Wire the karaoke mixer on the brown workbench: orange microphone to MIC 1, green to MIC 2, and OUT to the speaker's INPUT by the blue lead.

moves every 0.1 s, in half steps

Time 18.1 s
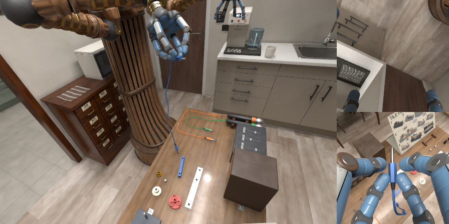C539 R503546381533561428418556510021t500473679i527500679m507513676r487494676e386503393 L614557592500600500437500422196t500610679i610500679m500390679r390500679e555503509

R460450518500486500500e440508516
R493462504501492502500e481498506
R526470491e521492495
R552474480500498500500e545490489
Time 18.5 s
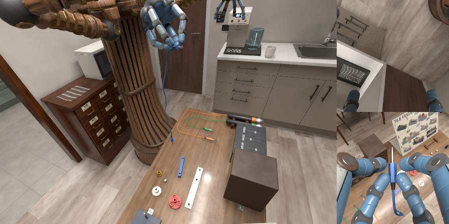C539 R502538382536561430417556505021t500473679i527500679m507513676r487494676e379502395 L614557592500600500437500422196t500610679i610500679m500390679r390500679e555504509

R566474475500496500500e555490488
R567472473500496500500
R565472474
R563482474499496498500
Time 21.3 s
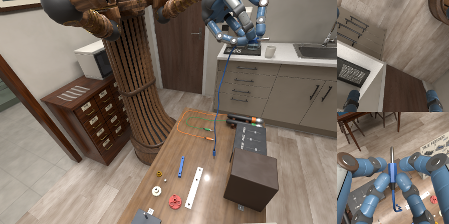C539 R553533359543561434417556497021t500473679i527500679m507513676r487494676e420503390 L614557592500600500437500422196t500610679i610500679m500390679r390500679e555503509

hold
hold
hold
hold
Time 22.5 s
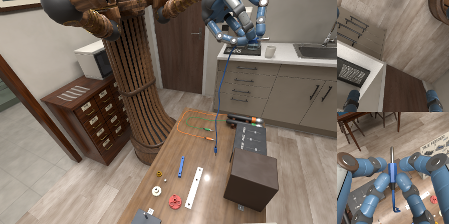C539 R553533359543561434417556497021t500473679i527500679m507513676r487494676e420503390 L614557592500600500437500422196t500610679i610500679m500390679r390500679e555503509

hold
hold
hold
hold
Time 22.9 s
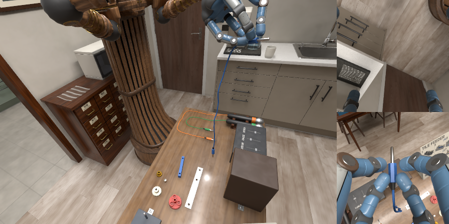C539 R553533359543561434417556497021t500473679i527500679m507513676r487494676e420503390 L614557592500600500437500422196t500610679i610500679m500390679r390500679e555503509

hold
hold
hold
hold
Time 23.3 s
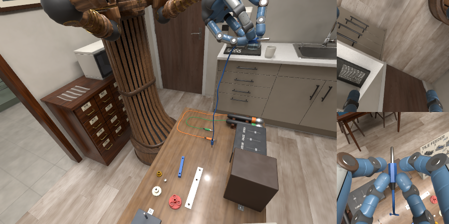C539 R553533359543561434417556497021t500473679i527500679m507513676r487494676e420503390 L614557592500600500437500422196t500610679i610500679m500390679r390500679e555503509

hold
hold
hold
hold
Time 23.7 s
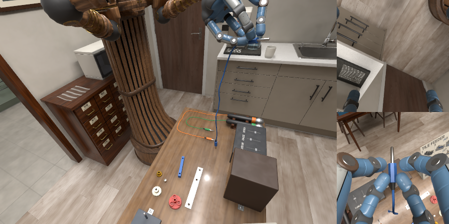C539 R553533359543561434417556497021t500473679i527500679m507513676r487494676e420503390 L614557592500600500437500422196t500610679i610500679m500390679r390500679e555503509

hold
hold
hold
hold
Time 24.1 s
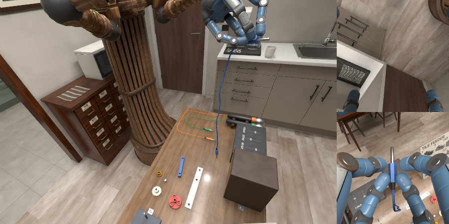C539 R553533359543561434417556497021t500473679i527500679m507513676r487494676e420503390 L614557592500600500437500422196t500610679i610500679m500390679r390500679e555503509

hold
hold
hold
hold
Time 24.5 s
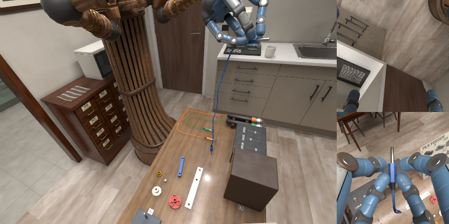C539 R553533359543561434417556497021t500473679i527500679m507513676r487494676e420503390 L614557592500600500437500422196t500610679i610500679m500390679r390500679e555503509

hold
hold
hold
hold
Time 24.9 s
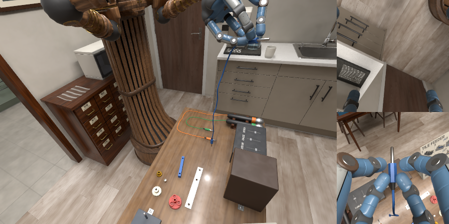C539 R553533359543561434417556497021t500473679i527500679m507513676r487494676e420503390 L614557592500600500437500422196t500610679i610500679m500390679r390500679e555503509

hold
hold
hold
hold
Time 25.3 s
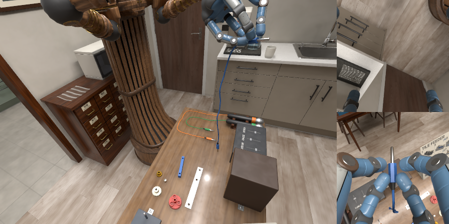C539 R553533359543561434417556497021t500473679i527500679m507513676r487494676e420503390 L614557592500600500437500422196t500610679i610500679m500390679r390500679e555503509

hold
hold
hold
hold
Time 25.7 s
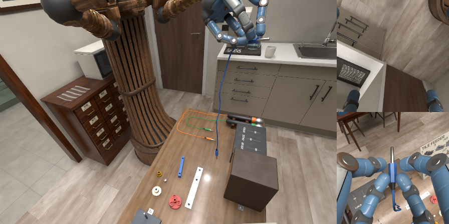C539 R553533359543561434417556497021t500473679i527500679m507513676r487494676e420503390 L614557592500600500437500422196t500610679i610500679m500390679r390500679e555503509

hold
hold
hold
hold
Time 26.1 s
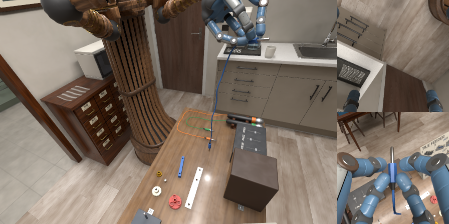C539 R553533359543561434417556497021t500473679i527500679m507513676r487494676e420503390 L614557592500600500437500422196t500610679i610500679m500390679r390500679e555503509

hold
hold
hold
hold
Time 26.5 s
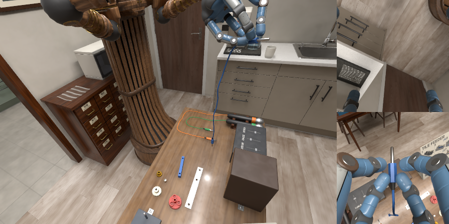C539 R553533359543561434417556497021t500473679i527500679m507513676r487494676e420503390 L614557592500600500437500422196t500610679i610500679m500390679r390500679e555503509

hold
hold
hold
hold
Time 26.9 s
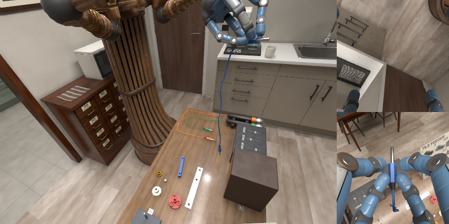C539 R553533359543561434417556497021t500473679i527500679m507513676r487494676e420503390 L614557592500600500437500422196t500610679i610500679m500390679r390500679e555503509

hold
hold
hold
hold
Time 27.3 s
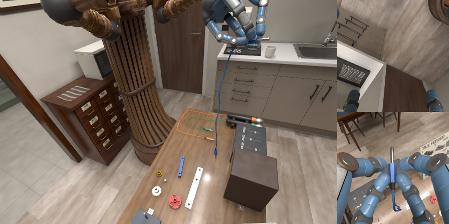C539 R553533359543561434417556497021t500473679i527500679m507513676r487494676e420503390 L614557592500600500437500422196t500610679i610500679m500390679r390500679e555503509

hold
hold
hold
hold
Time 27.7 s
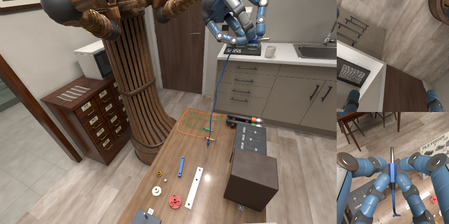C539 R553533359543561434417556497021t500473679i527500679m507513676r487494676e420503390 L614557592500600500437500422196t500610679i610500679m500390679r390500679e555503509

hold
hold
hold
hold
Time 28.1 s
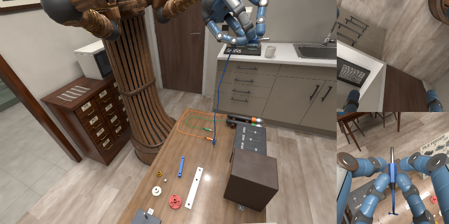C539 R553533359543561434417556497021t500473679i527500679m507513676r487494676e420503390 L614557592500600500437500422196t500610679i610500679m500390679r390500679e555503509

hold
hold
hold
R495498504
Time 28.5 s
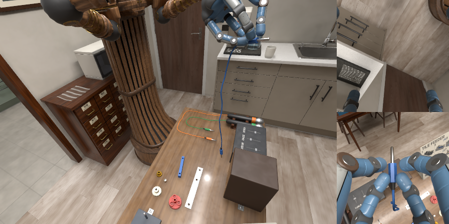C539 R553533359543561434417556497021t500473679i527500679m507513676r487494676e420503390 L614557592500600500437500422196t500610679i610500679m500390679r390500679e555503509

R482506510
R466514518500498500500
R450522526500496500500
R434530531500496500500 L497498503
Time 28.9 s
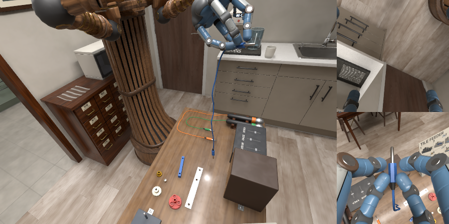C539 R544537363545561435417556495021t500473679i527500679m507513676r487494676e413505389 L614558592500600500437500422196t500610679i610500679m500390679r390500679e555503509

R424538537500496500500
R419544540503494501500e426520500
R421552540503494501500
R426560538503494501500
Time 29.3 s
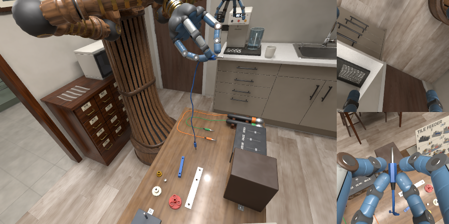C539 R527547371548561437418556492021t500473679i527500679m507513676r487494676e395510389 L614557592500600500437500422196t500610679i610500679m500390679r390500679e555503509

R435572533503492503500
R443580530506490504500
R450586528506490506500
R453588524506490506500
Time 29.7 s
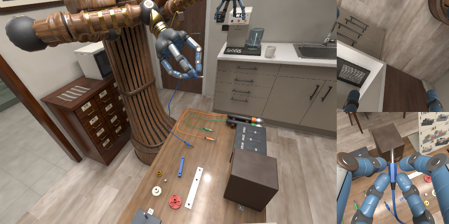C539 R515566377550565442417554488021t500473679i527500679m507513676r487494676e381520390 L614557592500600500437500422196t500610679i610500679m500390679r390500679e555503509

R458588525506490504500
R462590526506490504500
R470594523506488506500
R476596523506486506500
